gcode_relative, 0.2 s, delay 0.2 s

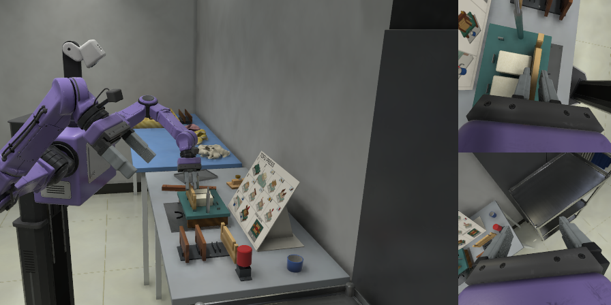R 471 -559 1245, 74 -5 -67, -10 -99 -4, 94. L 438 187 909, 21 -54 -82, -93 -36 0, 21. Base. Camera 759 -1408 1526, -10 96 -27, 99 11 3

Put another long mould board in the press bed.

T2 G91 G1 X19.4 Y-27.0 Z26.3 A-0.1 B-0.3 C0.0 S20.6
